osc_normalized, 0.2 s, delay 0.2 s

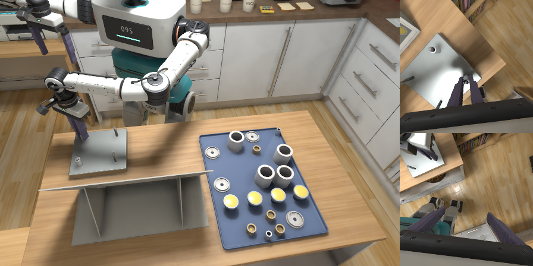R 259 -259 232, 0 0 -100, 0 -100 0, 128. L 457 -62 53, 0 0 -100, -9 -100 0, 17. Base. Camera 928 560 837, -63 -20 -75, -35 93 5

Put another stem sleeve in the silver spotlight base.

[0.000, 0.000, 0.000, 0.000, 0.000, 0.000, -1.00, 0.000, 0.000, 0.000, 0.000, 0.000, 0.000, 0.47, 0.000, 0.000, 0.000]
